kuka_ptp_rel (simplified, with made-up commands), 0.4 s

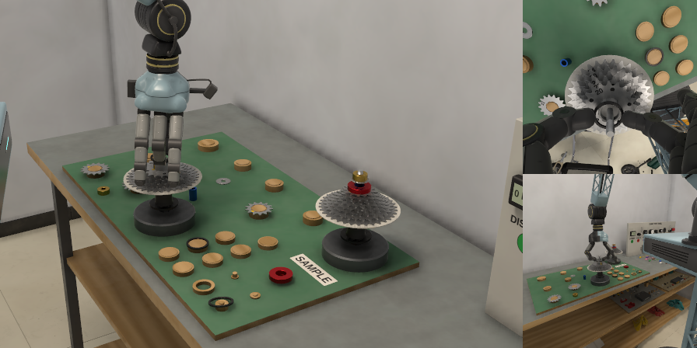R joints -63 35 -23 123 31 30 118, 433 365 157, -5 -1 -100, -22 -98 2, 33, tips 0 -31 158, 30 100 173, 0 26 161, -30 101 173. Torso joints 602. Camera 300 -976 740, 22 88 -42, 97 -24 1

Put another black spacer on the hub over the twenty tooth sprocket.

PTP_REL {A1 3.36, A2 1.72, A3 1.38, A4 -2.90, A5 0.45, A6 6.21, A7 -1.83}
GRIP(18.4)
